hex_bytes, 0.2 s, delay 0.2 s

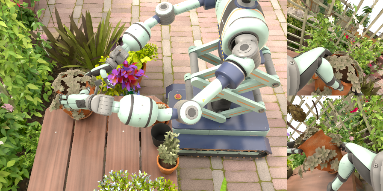R -227 1052 853, -6 35 -93, -100 4 8, 96, tips 15 -36 107, 22 130 107, 4 130 108, -12 131 105. L -282 945 752, -22 50 83, 95 -7 29, 96, tips 12 4 124, 19 -111 120, 2 -110 124, -14 -109 121. Camera 1738, 0 79 61, 100 0 0

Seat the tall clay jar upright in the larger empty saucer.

7C58068098008008000008008008007F47FD7FC8008008008008008007E07F180C8008008001E07F38008018008008008008008008007F37F6
